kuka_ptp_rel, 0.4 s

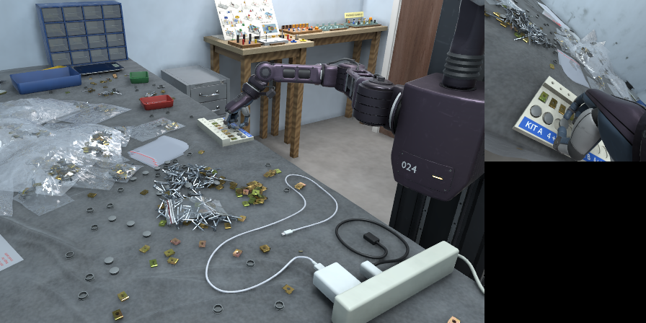R joints 96 140 -92 98 99 -57 -23, 122 -609 21, 0 -1 -100, 92 -39 0, 6, tips 14 25 91, 15 50 92, 6 37 57, -8 35 51, -18 34 46. Torso joints 444. Base. Camera 899 302 512, -59 -67 -45, -75 66 1

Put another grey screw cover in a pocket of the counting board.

PTP_REL {A1 0.27, A2 -0.36, A3 -1.24, A4 -0.06, A5 -0.45, A6 0.64, A7 0.33}
GRIP(3.6)
